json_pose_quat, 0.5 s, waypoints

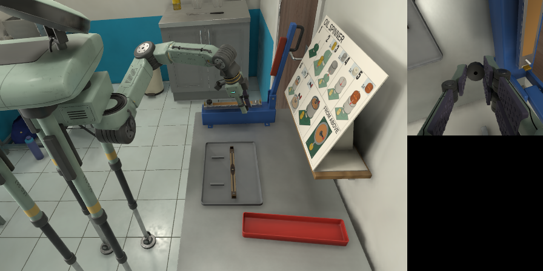R 708 157 145, 32 10 -94, 31 93 21, 23. Base. Camera 554 -779 778, -2 77 -63, 100 -4 -8
{"arm": {"position": [0.708, 0.157, 0.145], "rotation": [0.149, 0.174, 0.970, 0.080], "gripper": 0.023}, "base": [0.000, 0.000, 0.000]}

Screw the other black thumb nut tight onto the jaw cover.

{"arm": {"position": [0.725, 0.242, 0.167], "rotation": [0.016, -0.019, 1.000, 0.008], "gripper": 0.019}}
